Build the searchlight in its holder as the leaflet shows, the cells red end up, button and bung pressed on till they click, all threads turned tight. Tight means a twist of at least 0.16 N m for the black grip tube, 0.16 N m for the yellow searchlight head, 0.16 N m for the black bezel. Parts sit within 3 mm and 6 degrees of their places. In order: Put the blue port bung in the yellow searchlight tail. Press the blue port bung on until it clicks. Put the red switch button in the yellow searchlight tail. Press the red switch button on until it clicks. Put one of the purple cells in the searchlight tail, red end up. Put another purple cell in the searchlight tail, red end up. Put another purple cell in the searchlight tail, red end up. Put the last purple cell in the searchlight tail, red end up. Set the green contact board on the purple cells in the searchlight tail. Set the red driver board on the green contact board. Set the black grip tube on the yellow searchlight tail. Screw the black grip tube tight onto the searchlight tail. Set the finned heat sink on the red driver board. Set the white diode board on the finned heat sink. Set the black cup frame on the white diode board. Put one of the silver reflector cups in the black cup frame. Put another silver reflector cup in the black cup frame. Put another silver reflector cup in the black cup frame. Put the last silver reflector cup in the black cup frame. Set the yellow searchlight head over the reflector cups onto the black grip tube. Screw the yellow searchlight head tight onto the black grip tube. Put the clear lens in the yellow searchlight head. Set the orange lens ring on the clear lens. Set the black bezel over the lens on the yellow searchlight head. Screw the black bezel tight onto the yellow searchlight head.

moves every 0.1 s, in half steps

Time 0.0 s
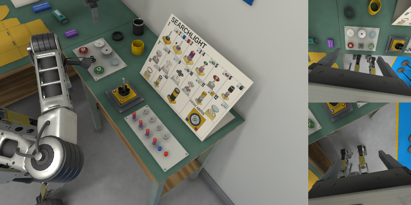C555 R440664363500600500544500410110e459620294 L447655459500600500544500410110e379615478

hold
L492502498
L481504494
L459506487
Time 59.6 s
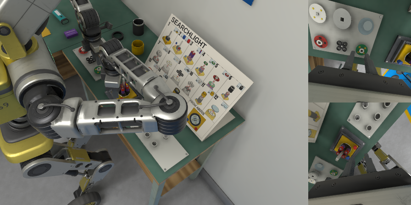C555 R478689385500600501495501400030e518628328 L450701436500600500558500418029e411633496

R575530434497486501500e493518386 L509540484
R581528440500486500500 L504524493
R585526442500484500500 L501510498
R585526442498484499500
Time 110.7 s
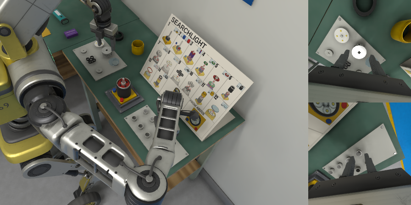C555 R523706353500600500523500403030e504637285 L457703463500600500591500459060e397631499

hold
hold
hold
hold
L500510500
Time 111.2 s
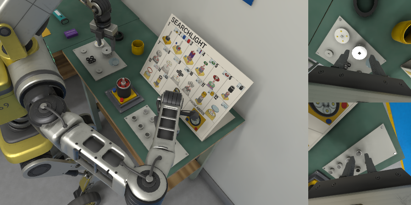C555 R523706353500600500523500403030e504637285 L457703463500600500591500460060e397632499

L501518498
L501524498
L499526497
L498522499
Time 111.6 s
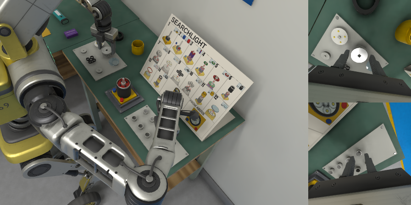C555 R523706353500600500523500403030e504637285 L457708463500600500591500459060e398633499

L500514500
L500506500
L500502500
hold
L500500500500500500483
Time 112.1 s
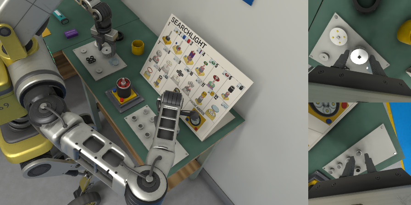C555 R523706353500600500523500403030e504637285 L457710463500600500591500460060e399634499

hold
hold
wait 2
L502500501500500500495
hold
